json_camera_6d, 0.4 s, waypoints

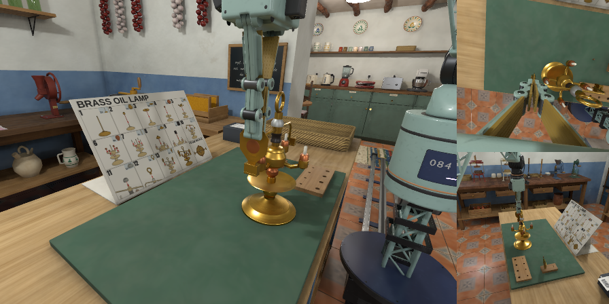R 49 -47 404, -3 94 35, 55 -28 79, 1. Camera 355, 3 -94 -35
{"arm": {"position": [0.049, -0.047, 0.404], "rotation": [-0.838, -0.215, 0.502, 0.545, -0.280, 0.790], "gripper": 0.001}}

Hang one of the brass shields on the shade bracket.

{"arm": {"position": [0.049, -0.046, 0.405], "rotation": [-0.834, -0.216, 0.508, 0.551, -0.282, 0.786], "gripper": 0.000}}
